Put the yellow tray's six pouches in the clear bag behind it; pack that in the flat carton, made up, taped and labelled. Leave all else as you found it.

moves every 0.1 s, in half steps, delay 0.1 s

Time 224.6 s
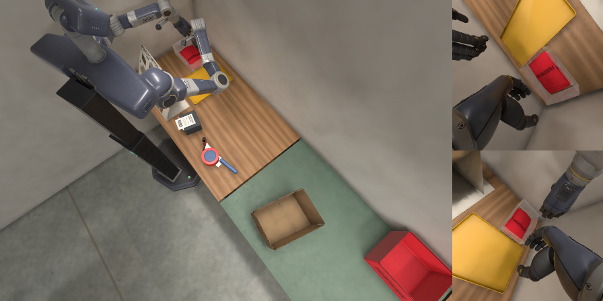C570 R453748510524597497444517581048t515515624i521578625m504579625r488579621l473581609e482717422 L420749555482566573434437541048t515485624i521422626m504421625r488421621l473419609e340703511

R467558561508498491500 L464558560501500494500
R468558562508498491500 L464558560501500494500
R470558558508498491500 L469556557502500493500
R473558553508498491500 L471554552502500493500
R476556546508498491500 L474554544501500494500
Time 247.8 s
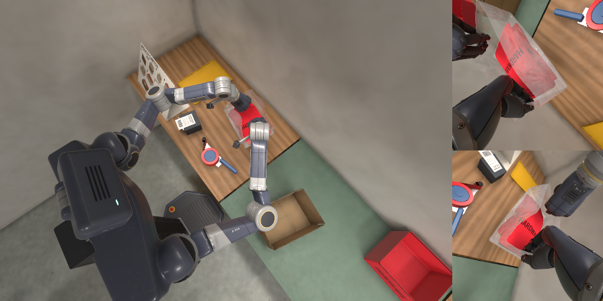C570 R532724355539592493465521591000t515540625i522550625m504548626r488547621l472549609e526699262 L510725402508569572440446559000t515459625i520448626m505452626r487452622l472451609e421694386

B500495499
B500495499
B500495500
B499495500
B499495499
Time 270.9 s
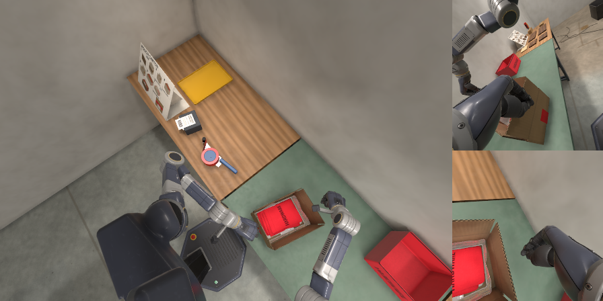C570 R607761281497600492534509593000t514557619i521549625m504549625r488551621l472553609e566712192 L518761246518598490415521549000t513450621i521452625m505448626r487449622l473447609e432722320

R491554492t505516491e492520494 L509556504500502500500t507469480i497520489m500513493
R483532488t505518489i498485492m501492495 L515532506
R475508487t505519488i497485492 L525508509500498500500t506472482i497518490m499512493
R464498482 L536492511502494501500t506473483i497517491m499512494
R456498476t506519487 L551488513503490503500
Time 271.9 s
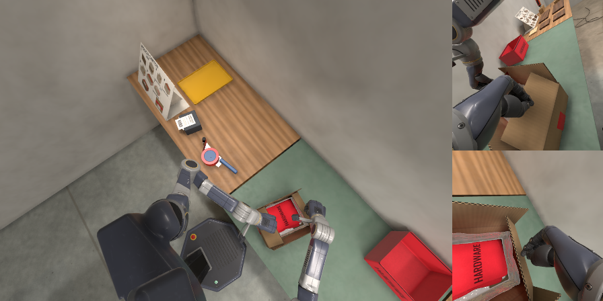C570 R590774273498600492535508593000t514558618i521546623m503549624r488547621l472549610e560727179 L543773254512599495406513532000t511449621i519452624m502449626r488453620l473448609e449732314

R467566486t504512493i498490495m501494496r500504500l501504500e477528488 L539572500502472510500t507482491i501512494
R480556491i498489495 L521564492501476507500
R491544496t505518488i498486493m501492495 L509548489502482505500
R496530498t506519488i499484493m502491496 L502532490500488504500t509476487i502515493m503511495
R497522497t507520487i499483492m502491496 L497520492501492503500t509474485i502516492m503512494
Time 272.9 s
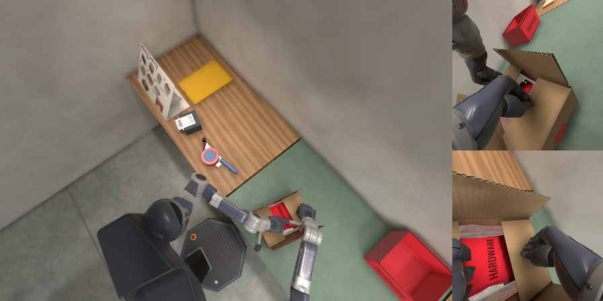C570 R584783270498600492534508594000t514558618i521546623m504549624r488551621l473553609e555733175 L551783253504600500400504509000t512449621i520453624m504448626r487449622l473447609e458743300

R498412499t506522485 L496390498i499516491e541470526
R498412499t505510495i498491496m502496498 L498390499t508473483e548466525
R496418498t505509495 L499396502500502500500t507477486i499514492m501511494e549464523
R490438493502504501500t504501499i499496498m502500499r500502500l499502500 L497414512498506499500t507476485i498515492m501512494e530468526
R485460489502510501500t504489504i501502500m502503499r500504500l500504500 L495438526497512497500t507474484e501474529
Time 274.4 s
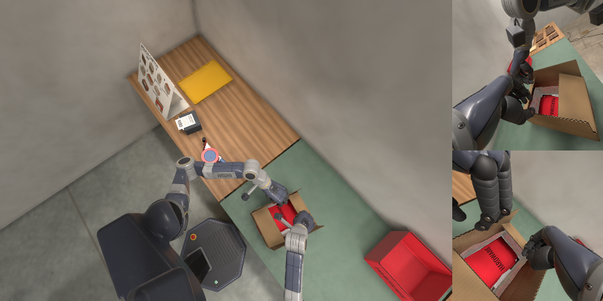C570 R573760262499600498575502566000t513556615i521547620m503557623r487567622l472569610e554734171 L549749284518597483421525555016t515469624i521437625m504437625r487437622l473434609e448730316

R478510482503528499500t502464510i501523506m501515503r500507500l500506500 L495504561494530489500t500504500i500496500m500496500r500496500l500496500
R479510484501524498500t501476502i499519501m501516500r500512500l500512500 L496504559494530489500t500505500i500496500m500496500r500496500l499496500
R487506490501514498500t500475500i500525500m500521500r500521500l500518500 L495502561496532489500l499496500
Rt500473500i499528500m500524500r500519501l500520497 L496502555496528489500i500498500
Rt500474498i499522499m500526499r500525499l500522491 L498500530496516494500l500499500
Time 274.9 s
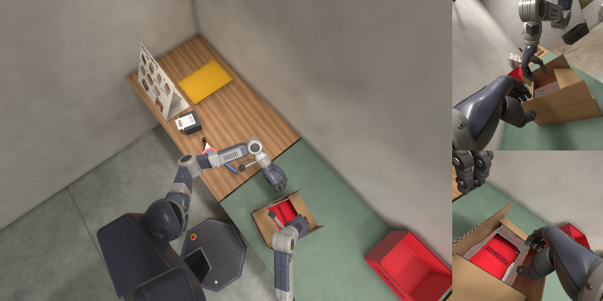C570 R569763259500600501587499550060t515510625i521585626m504584626r487585622l472587610e549739171 L548750301521593471443536574028t515475624i521432625m504431625r487431622l472429609e452727319

Rt500475493i500526492m500526495r500522496l500523487
Rt500477490i500522489m500527488r500527489l500522485
R497498497t500480489l499516488 L497498497
Rt498488492i500512492m500512492
Rt500494496r500507495l499505495
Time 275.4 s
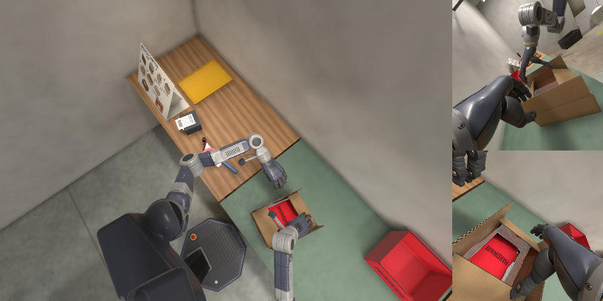C570 R569763259500600500587499550096t515472615i521618616m504621615r487620613l472616593e549739171 L548750304521592469447538576029t515475624i521431625m504431625r487431622l472428609e454725320

Rr500504497
R501500498l499503497
hold
hold
hold
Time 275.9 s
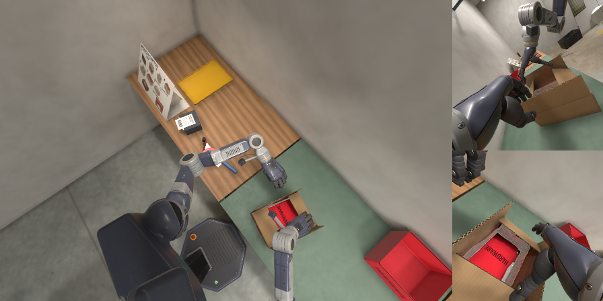C570 R569763259500600500587500550096t515469612i521624612m504625613r487625610l471621589e549739171 L548750304521593469447538576029t515475624i521431625m504431625r487431622l472428609e454725320

Lt506498501i500494501m500498501
Lt531483497i501475500m500488503r500493501l500499500
Lt549463484i503449490m500453501r499477502l496488499
Lt546446467i505441478m501434489r497447493l491469492
Lt518440456i504457478m501438479r496436477l490462486
Lt491452462i502478484r497452476l492464479
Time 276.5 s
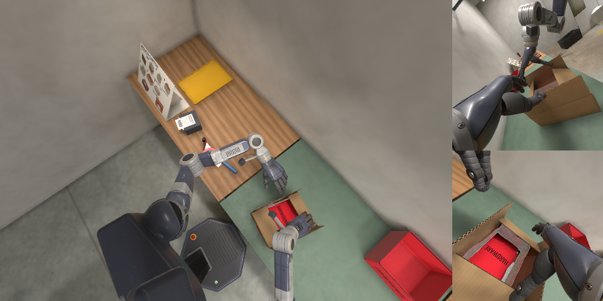C570 R569763259500600500587500550096t515469612i521624612m504625613r487625610l471621589e549739171 L548750304521593469447538576043t564444611i524383618m503388628r486405624l469415608e454725320

Lt487473479i501491492r498476482
Lt493491493i501493493m500491491r499492492
Lt496497499m500493493l499495495
R496508498 L497518492495500496500e496510494
R494522498 L495548482485500489500e491532474
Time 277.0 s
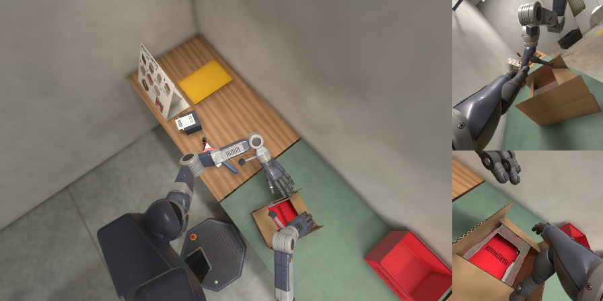C570 R569763259500600500587500550096t515469612i521624612m504625613r487625610l471621589e549739171 L548750304521593469447538576029t559397574i527358598m504349604r482356598l460379587e454725320

R494530498 L495566476477500483500e493548460
R494530498 L496568474476500481500t501500500
R494532498 L496568474477502483500
R494532498500498500500 L494570473477502483500
R497522497 L496570474477500483500t499500500
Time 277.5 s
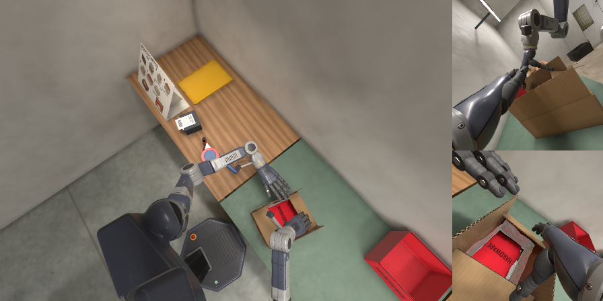C570 R568771259500600500587500550096t515469612i521624612m504625613r487625610l471621589e545742169 L548766298533581451454559567030t557397574i527357597m504347602r482356598l460377585e453736310

R499508497500500500500 L496570474477500483500t498499500
R499524497e497500497 L495556481483500488500
R498558499e486508492 L498536490t499500500
R498570499e478514490 L499522497
R497564497e479514493 L498518499
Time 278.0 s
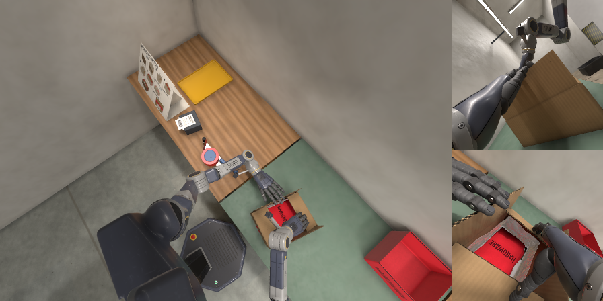C570 R568780259500600500586500550096t515469612i521624612m504625613r487625610l471621589e542744168 L547782292542566438462575555029t556396574i527357597m504347602r482356597l460377585e459741303

R497546497m500499501 L499512497502502501500t499500500
R499526497 L502506494504502502500t499499500i500501501r500500501
R501512498 L506504487508504506500
R499506497 L510502478513506510500i500503503
Rm501499501 L515504470519508512500i500504504e500492509
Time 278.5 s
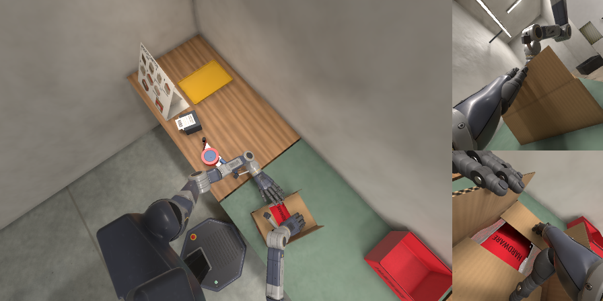C570 R568790259500600500586500550096t515469612i521624612m504625613r487625610l471621589e539746166 L548784291541568439463573557031t556396574i527354594m504346601r482353596l460377585e461740303

L520510463524510515500t501500500
Rt500501499 L521520461528512516500r500503503
Rm501498501 L523528462530512517500i500503504
Rt500501500m501498502 L520534469528512516500m500502502r500504504
Ri500499501m500499501r500498502l501497503 L514534478524508515500m500502503r500504504
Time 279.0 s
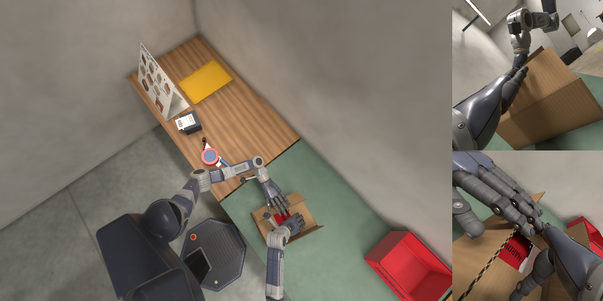C570 R568790259501600500586499550096t515469611i521624612m504625613r487625610l471621589e539746166 L552787283527583451462556574031t556396574i527355594m504345600r482353595l460377585e464738305

R498474499t500508505i500494503m499496501r500494504l501495505 L507526488518504510500t499500500m500502503r500504504
R498430499t500521511i500487506m499492503r500494504 Li499504505
R498398499t502535513i499481507m500488503r500496503e537476514 Li499504505m499502502r500504504
R498388499t502533510i499483506m500491503l500498501e548470521 Li499504505m499501501
R498390499t501517504i500492503m500495502r500498502l500498502e547468527 L497506501503500503500i498504505m499501501r500503504
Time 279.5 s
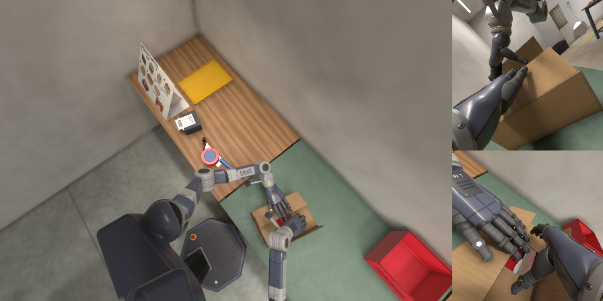C570 R568777259500600500586500550096t515488621i521612618m504618616r487619614l472616593e543743168 L555792280520589459463545581030t555396574i527356596m505346601r483356597l460377585e467737305

R499394497t499476492i501508500m500500504r500493505l500493506e544464530 L499508502505500504500m499502502
R502414490501494498500t498480496i501506502m500496506r500488507l500490508e532472512 L500514500507498505500i499504505r500503504
R506446481505484498500t499487498i500501503m500495506r500487506l500489508e514488482 L499520497510498507500m500502502r499502503
R511472474507474499500i500491505m500490505r500487503l501490506 L500526496514498508500r499501502
R512486472508468497500t500505502i500487503m500489503r500489501l501490505 L500532496518498510500i499504505m501500500
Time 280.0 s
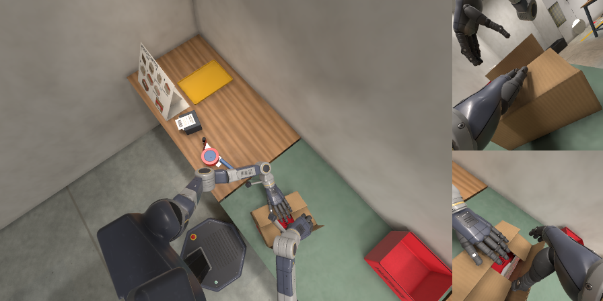C570 R568752257501600502583498555096t515486622i521610622m504611622r487608621l472606601e552737170 L555794280518591462462542582029t555396574i527356597m504348603r483356598l460377585e468737305

R510492472511466496500t500510502i500488502m500489501r500488500l501492504 L500534496515500506500m500499499r500501501
R511496470511466496500i500490500m500488500r500488500l500497502 L499534497509500504500i499505505m500498498
R512498468511466496500i500489500m500488500r500488500l500498501 L498526499i499503503
R514500469511466496500t500507500i500488500m500487500r500488500l500492503 L497514501l500499499e507494503
R514498469511466496500t500512500i500488500m500488500r500489500l500488502 Li499502502r500501500
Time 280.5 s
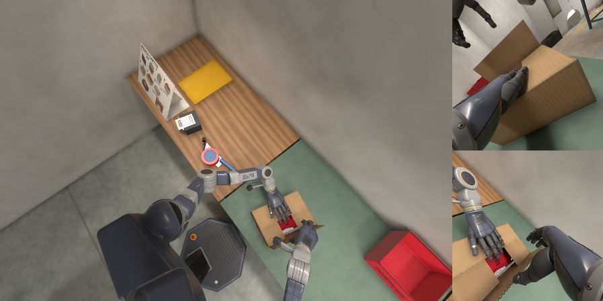C570 R572750249503599512561489578080t515497624i521592625m504593625r487589622l473595607e545740154 L555801279514594470460533585029t555396574i527357598m504347602r482355598l460376584e470737304

R514500467511466496500t500512500i500489500m500488500r500495500l500488501e483492449 Lt501500500r500501500
R514500467511466496500t500511500i500495500m500494500r500495500l500490500e488488453 L498508499r500501501l500501501
R514500469508466497500t500511500i500495500m500495500r500496500l500497500e491488461 Lt499500501
R514500469508466497500t500510500i500496500m500495500r500495500l500496500 L498506499506500502500t500501501i500504504l500501501
R514498469511464496500t500506500i500495500m500497500r500496500l500496500 Ll500502501
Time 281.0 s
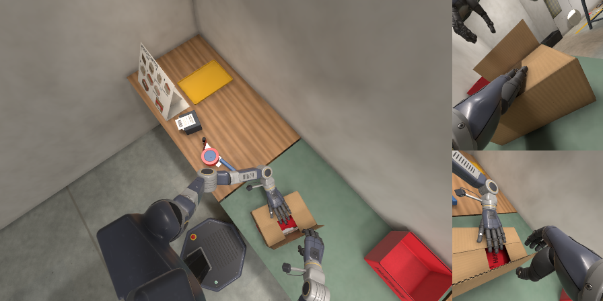C570 R576750241501598522532479592051t515512625i521578625m504578625r487577622l473579609e540738141 L555801279515594470460533585029t555396574i526356597m504346602r482355597l460375583e470736305

R514500467511464496500t501516497i500488498m500494499r500497500 Lt500501501l500502502
R514500467511466496500t500501500i500499500m500500501r500497500l500497500 Lt499500501l500503503
R514500469511466496500t500510498i500495499m500496499l500497500 Lt499500502l500503502
R514500469511464496500t499498501i500502501m500497501r500498500 Ll500503503
R514498469511464496500t500504500i500497500m500499500r500498500l500497500 Lt500501501l500503503
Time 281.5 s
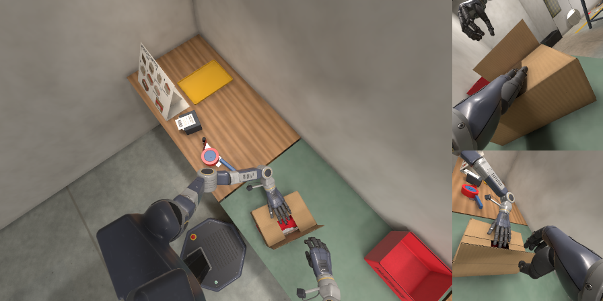C570 R580750232496595531500469595033t516524624i521570625m504573625r487572622l473574609e539736136 L555801279515594470460533586029t555396574i527358598m504346602r482355597l460377584e470736305

R513498471511466496500t501512498i500493499m500497500r500498500 Lt501501501l500503504
R509498480508476497500t500502500i500498500m500499500l500499500 Ll500504504
R504500491503490499500t499496501i500502501m500498500 Ll500504505
Ll500503504
hold
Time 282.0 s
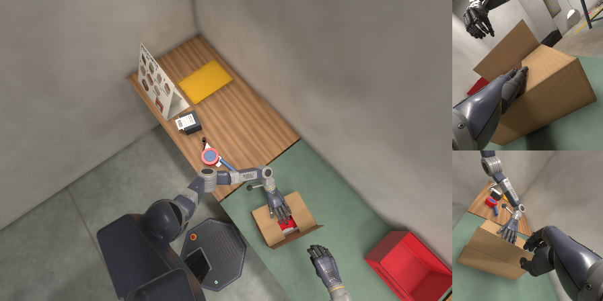C570 R583750226490592537476462589023t515530623i521567625m504570625r488570622l473572609e543734136 L555801279515594470461533586029t556396574i527358598m504346602r482356598l460377584e470736305

R497498501t500498500i500501500 Lt500501501
hold
hold
R499500502 Lt500500501
Lt499500501
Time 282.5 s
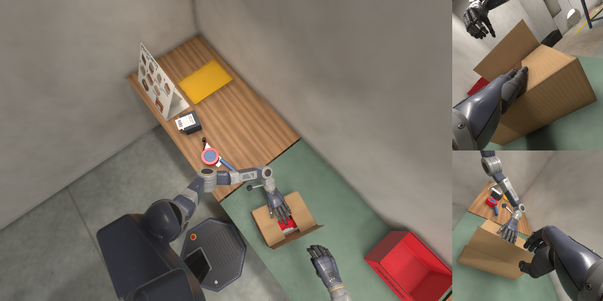C570 R583750226490593537476462589029t515524624i521569626m504569625r488570622l473572609e543734136 L555801279515594471460533586029t556396574i527358598m504346602r482356598l460377585e470736305

Li500502502
Lr500499500
hold
Rt501500500i500501500
Rt518508500i501510501m500507502r500501500 Lr500501501
Rt542527491i502535497m499530504r499513502l498505500 Lt500501501r500502502
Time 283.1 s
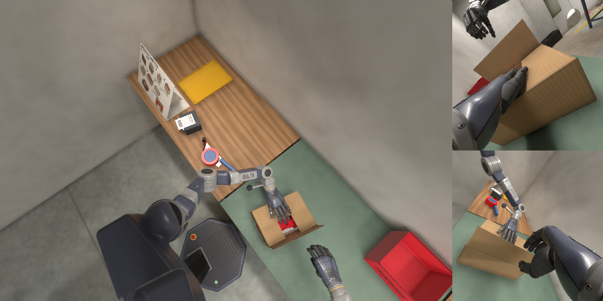C570 R583750226490593537476462589030t515525624i521570626m504569625r488570622l473572609e543734136 L555801279515594471460533586029t555396574i527358598m504346602r482354597l460377585e470736305

Rt550546475i504557484m500554498r498537500l495516498 Li499501502
Rt534559460i504555477m500564484r496560486l490537488 Lr500501500
Rt502557457i504539476m501553474r496556478l490540481 Lt499500501i499501502
Rt489536472l494529483 Li500501501l500503504
Rt487517487i501508492m500514488l498513490 Li500501501r500499500
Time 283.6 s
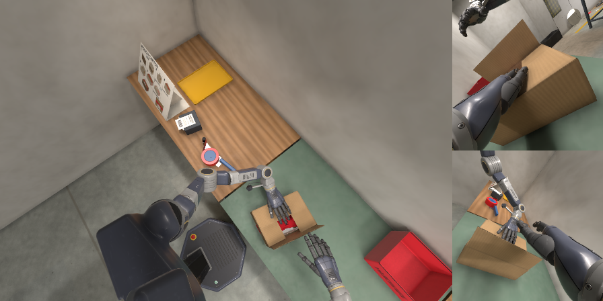C570 R583750226490593537476462589032t568594580i526638603m504645610r483634608l462611596e543734136 L555801279515594470460533586030t555396574i526356597m504346602r482356598l460377585e470736305

Rt492505498i500504496m500505495r500507492l499508493 Li500501501
R495506502502498501500l499505494 Lt500501501l500502503
R489532506512498503500r500504496
R484560513524500506500l500500499e456540516 Li500501502r500502502l500503504
R483572514529500508500l500499501 Lt501501501r500503502l500504504
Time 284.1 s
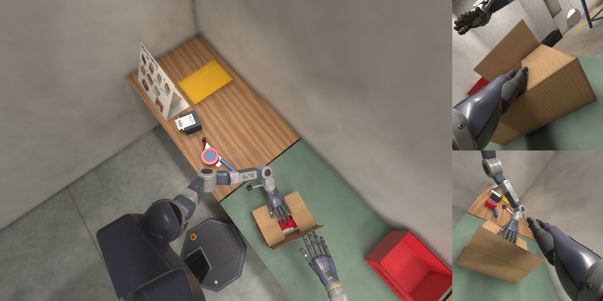C570 R581755228488590543476456586030t556604575i527644597m504653602r483645597l461621588e540736137 L555801279515594471460533586030t555396574i527356597m504346602r482354597l460377585e470736305

R481572514529498508500l499502497 Lt502501501i500501501l500503503
R481570514527498507500 Li500504504r500500499
R481570514527498507500 Li499505505r500499499l500502502
R480572515527498507500 Lt499500500i499506506l500503502
R483568514523500508500 L496512500i500502502r500499500
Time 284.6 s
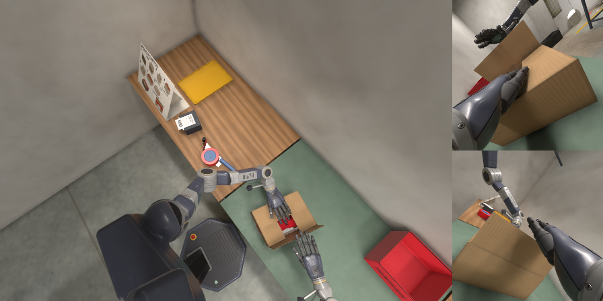C570 R576774232481573565479432570029t556604575i527644597m504653602r483645597l460620588e529746145 L555800279515594470460534585031t557397575i527356597m504346602r482356597l460378586e470736305

R490554509514500504500 Lt499499500i499505506l500502502
R497536503e513496506 Li500502501
R498518504498498499500e513494499 Li500505505
R497510507492498499500i500497503 Li500502501
R493506517486496496500i500497503 Li500505505l501502502
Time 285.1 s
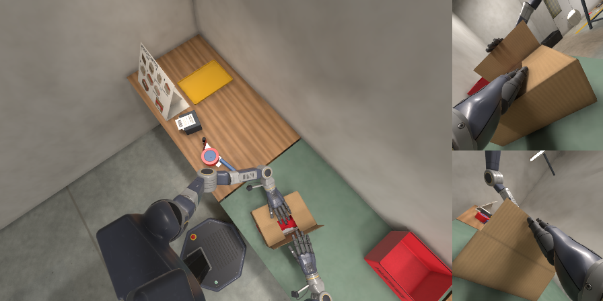C570 R574784235479567572481425564031t556604575i527647593m504653602r482646597l460620588e529748150 L555800279515594470460534585030t556396575i526356596m504346602r482355597l460378586e470736305

R490504524483494495500r500499501 L497508503i500502501
R489506526479492493500i500497503 L496490505i500506504
R490510524477490492500 L491470511i501502500
R491514520475490491500r500497503l500502496 L484448526i501501498l500500501
R493520517474490491500i501497503r500496504l500502496 L481436540i501500498
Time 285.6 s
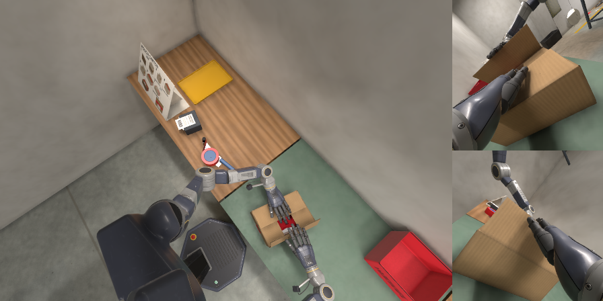C570 R573785240478577560473436572031t556604575i527646594m504654601r482647594l460621587e532746150 L554796281514595471460532586029t556396575i526359598m504346602r482355597l461379587e468736306

R494530515472490490500m500498502r500496505 L478428545i501501499r500500499l500499499
R497540512472488490500i501496505m500497503r500497504l500501497 L477424547i500501501e475474533
R498548510470492489500m500497504r500495507l500501497 L476422551r500501501l500499498e476470535
R498550506471496487500i500495507m500498503r500495506l500501497 L478428545499500502500i500501503r500501502e481474529
R497544503474498489500m500497504r500494507l500501497e522488505 L486456522i500500502
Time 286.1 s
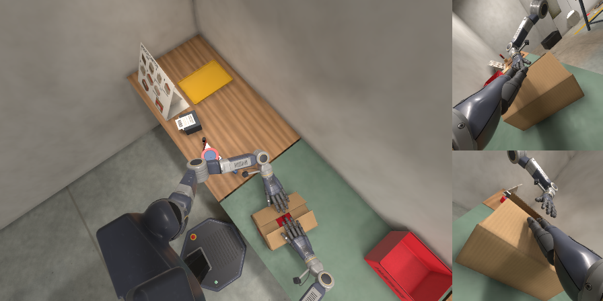C570 R572793244482590540462456581030t556604575i528645595m504654601r483647595l460623586e539743152 L548776294514595472460531586029t556396575i527358596m504346602r482354596l461378586e461730314

R498538499478500490500i499495506l500501497 Li499501503r500501501
R499532497485500494500i499495506l500501496 L499498497i499500501
R499526497m500501500l499502495 Li500499499
R502516496m500501498
R500504496m500501498r500498502l500499501
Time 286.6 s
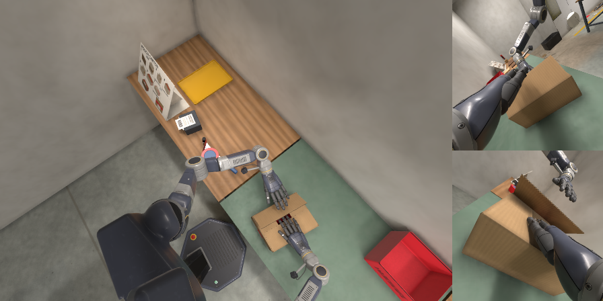C570 R572801244487595529459468585029t556604575i527643598m504653603r482644599l460624582e542742153 L547772295513595472460531586029t556396575i527357597m504346602r482355598l460378585e459728316

R501486494i499497503l501497505
R505466489
R508444482i500499502r500499501
R510432478i500500501l500501500e510484472
R510434476r500501500e514482473
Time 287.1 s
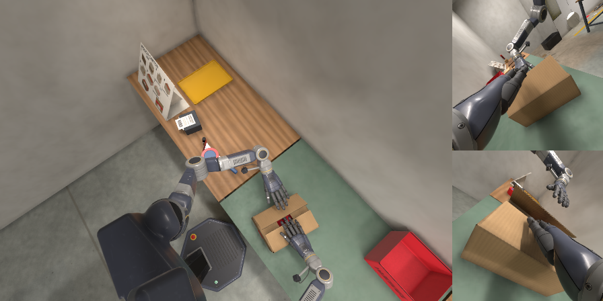C570 R573792241487595529459469586029t556604575i527642599m504653602r482643600l461622586e542741151 L547772295513595472460531586030t556396575i527357596m504346602r482355598l460378585e459728316

R508446477i500499500r500502498e511484481
R504468486
Ri500502497r500502497l500500499
Ri500503497r500503497
Ri500503496l500500499
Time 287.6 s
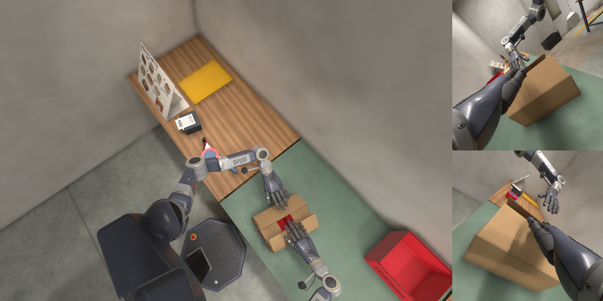C570 R574782238487595528459469586027t556604575i526640601m504653602r482642601l460623585e544738146 L547772295513595472460531586030t556396575i527357596m504346602r482355598l460378585e459728316

Ri500503496r500503497
Ri500503496r500502497l500500501
Ri500501498
R499498497
Rr500501498l500499500
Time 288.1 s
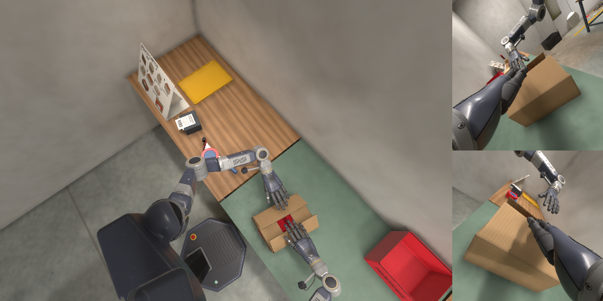C570 R574783238487595528459469586029t556604575i527644596m504653602r482644599l460623585e544738146 L547772295513595472460531586030t556396575i527357596m504346602r482355598l460378585e459728316

hold
Rr500501498
L498498499
R498470499 L492478503500498500500
R498426499r500502497 L483444510500494500500
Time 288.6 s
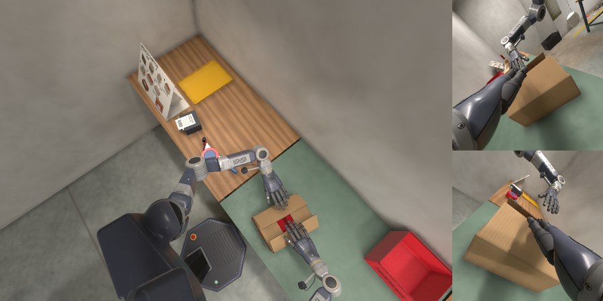C570 R574782238487595528459469586029t556604575i527643596m504653602r483643600l460622585e544738146 L547772295513595472459531586030t556396575i527357596m504346602r482355598l460378585e459728316

R498398499499504502500e527472483 L462446523501482503500
R497392503496508505500e535466485 L438480538501464507500
R498392510491518511500e538462493 L422506549500454509500e397524477
R501392518483534519500e542456499 L416512553502452510500e398524464
R503394523479542524500e549446502 L417514556502452510500e407524453
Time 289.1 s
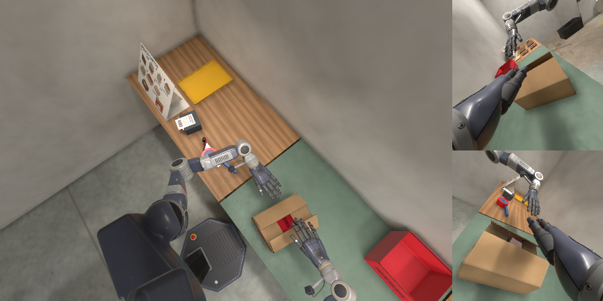C570 R575754239484596524471472592029t556604575i527643596m504653602r483642601l460622585e551731142 L533765306516596478435527571030t556396575i527357596m504346602r482355597l460378585e441731315

R504396521478544525500e554436506 L417516556503452508500e416522446
R505398524478546525500e555430515 L417516556503452508500e425518441
R504404530478546525500e554426526 L415516555502452510500e437516440
R507418540478546525500e551424538 L415516555500452509500e446512439
R509434550478548525500e546426550 L417516556502452510500
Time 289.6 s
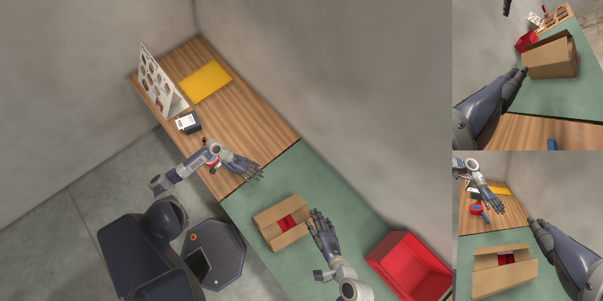C570 R576726246470594513517492598029t556604575i527643596m504653602r483642601l460622585e565712145 L510770322516598488408520533030t556396575i527357596m504346602r482355597l460378585e418737299

R510452557478546525500e538434558 L422514553502456510500e473516442
R511470559481542524500e529444563 L431512549503460508500e531552424
R510480561482540522500 L432512547503460508500e579572414
R513486571480544522500 L427514549500458509500e582556431
R516490583478548525500 L419516552502454512500e563532455
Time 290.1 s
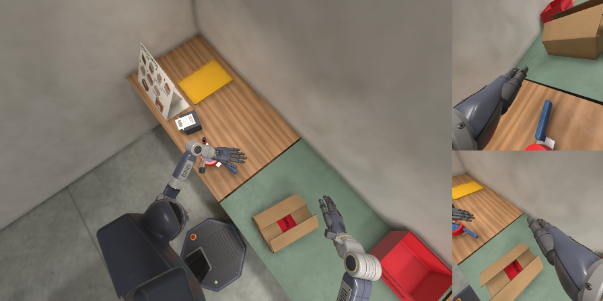C570 R579716263453588511554519582029t556604575i527643596m504653602r483642601l460622585e575695161 L489774337513599496401513492030t556396575i527357596m504346602r482355597l460378585e420748278

R514490589478548525500 L415518555502452512500e546518470
R510490578479544524500 L414516557502452510500e538512482
R505494544488526512500 L417516556502452510500e534510493
R500498511497508503500 L426514549502458510500e526506500
L458506526504476506500
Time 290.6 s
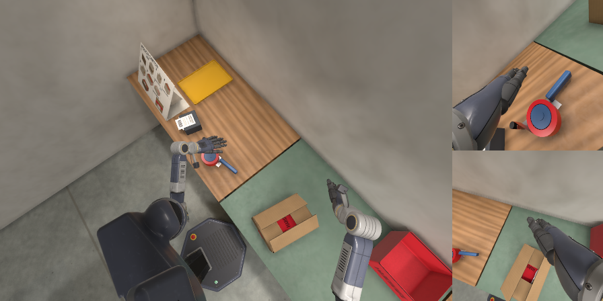C570 R581714282441580515572543554029t556604575i527643596m504653602r483642601l460622585e575683185 L466779353505600500415505448030t556396575i527357596m504346602r482355598l460378585e433753270

hold
L499498497
hold
L500498500500500500500
Lt516511504i499502503m500502502
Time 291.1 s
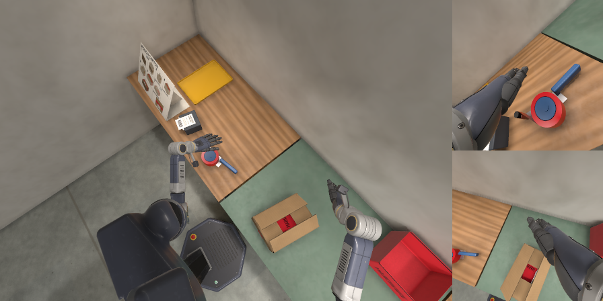C570 R582714282441580515572543554029t556604575i527643596m504653602r483642601l460622585e575683185 L463779355503600502418504443030t556396575i527357596m504346602r482355597l460378585e435754270

L499498497t530540518i497506506m500507504r501502502l501499500
Lt521574534i495511509m500512505r503507505l503499500
Lt485598537i495511508m500516504r504508505l506499499
Lt441600519m500515502r504508503l507499499
Lt438571501l506498498
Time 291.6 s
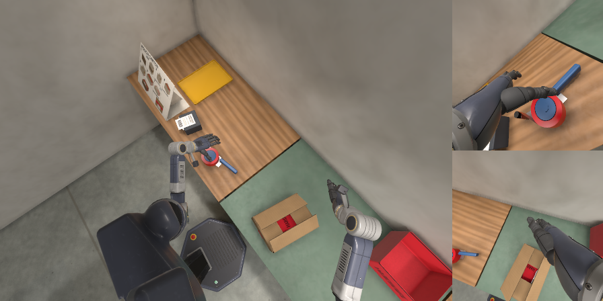C570 R582713282441580515572543554029t556604575i527643596m504653602r483642601l460622585e575683185 L463779355503600502418504443096t571481614i522368606m504362608r486363603l465376585e435754270

Lt457539489m500505500r501504501l503499499
Lt482515490i500501500r501503501
Ri500500501r500501498
Rt501499500i500492508m500497504 Lt497502497
Rt504497501i498470516m500479515r501489508l500497504 Lt499501499
